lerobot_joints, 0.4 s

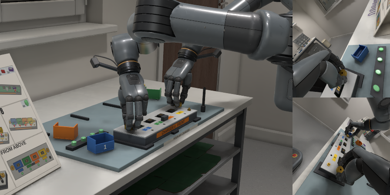R joints 102 74 -110 125 118 -28 -31, 476 -92 67, 0 0 -100, 17 99 0, 21, tips 16 31 123, 25 69 125, 6 67 125, -13 42 57. L joints 88 55 -91 102 110 -107 -157, 491 200 66, 0 0 -100, 76 -65 0, 20, tips 17 -28 123, 25 -65 124, 6 -63 125, -14 -43 56. Torso joints 514. Base. Camera -140 1297 476, 45 -85 -26, -88 -48 4
{"right_j1.pos": 102.2, "right_j2.pos": 73.9, "right_j3.pos": -110.1, "right_j4.pos": 124.7, "right_j5.pos": 118.4, "right_j6.pos": -28.3, "right_j7.pos": -31.5, "right_grip.pos": 22, "right_thumb_x.pos": 16.4, "right_thumb_y.pos": 30.7, "right_thumb_z.pos": 122.9, "right_index_x.pos": 25.5, "right_index_y.pos": 68.9, "right_index_z.pos": 125.1, "right_middle_x.pos": 5.6, "right_middle_y.pos": 67.3, "right_middle_z.pos": 124.8, "right_ring_x.pos": -13.5, "right_ring_y.pos": 42.2, "right_ring_z.pos": 56.9, "left_j1.pos": 88.0, "left_j2.pos": 55.1, "left_j3.pos": -91.0, "left_j4.pos": 102.5, "left_j5.pos": 110.1, "left_j6.pos": -107.2, "left_j7.pos": -156.9, "left_grip.pos": 21, "left_thumb_x.pos": 16.5, "left_thumb_y.pos": -27.7, "left_thumb_z.pos": 123.5, "left_index_x.pos": 25.2, "left_index_y.pos": -65.4, "left_index_z.pos": 124.4, "left_middle_x.pos": 5.6, "left_middle_y.pos": -63.4, "left_middle_z.pos": 124.6, "left_ring_x.pos": -13.6, "left_ring_y.pos": -43.0, "left_ring_z.pos": 56.3, "t1.pos": 513.8, "forward.pos": 0.0, "left.pos": 0.0, "turn_left.pos": 0.0}

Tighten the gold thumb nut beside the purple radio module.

{"right_j1.pos": 89.2, "right_j2.pos": 62.3, "right_j3.pos": -91.0, "right_j4.pos": 103.7, "right_j5.pos": 137.2, "right_j6.pos": -64.2, "right_j7.pos": -82.3, "right_grip.pos": 25, "right_thumb_x.pos": 16.4, "right_thumb_y.pos": 29.0, "right_thumb_z.pos": 123.1, "right_index_x.pos": 25.4, "right_index_y.pos": 69.8, "right_index_z.pos": 125.0, "right_middle_x.pos": 5.6, "right_middle_y.pos": 68.6, "right_middle_z.pos": 124.9, "right_ring_x.pos": -13.2, "right_ring_y.pos": 41.4, "right_ring_z.pos": 57.4, "left_j1.pos": 85.5, "left_j2.pos": 59.2, "left_j3.pos": -88.0, "left_j4.pos": 93.1, "left_j5.pos": 127.4, "left_j6.pos": -98.5, "left_j7.pos": -127.1, "left_grip.pos": 27, "left_thumb_x.pos": 16.4, "left_thumb_y.pos": -25.0, "left_thumb_z.pos": 123.5, "left_index_x.pos": 25.2, "left_index_y.pos": -68.4, "left_index_z.pos": 124.4, "left_middle_x.pos": 5.6, "left_middle_y.pos": -67.8, "left_middle_z.pos": 124.5, "left_ring_x.pos": -13.6, "left_ring_y.pos": -42.0, "left_ring_z.pos": 58.3, "t1.pos": 513.8, "forward.pos": 0.0, "left.pos": 0.0, "turn_left.pos": 0.0}
